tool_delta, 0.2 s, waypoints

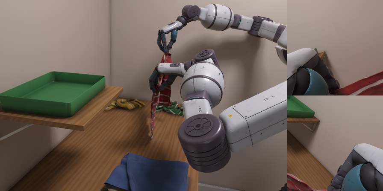R 131 219 1405, -10 99 -10, -98 -12 -15, 0, tips 18 48 153, 29 59 154, 6 59 153. L 70 337 1063, -40 88 27, 90 43 -4, 0, tips 20 -47 153, 30 -62 155, 6 -61 154. Base. Camera 669, 1 33 94, 100 -4 0

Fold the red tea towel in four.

R501493520498501483500t505514495i500492497m500497499 L493497490495496508500t503484495i499511495m500505497 B500500500
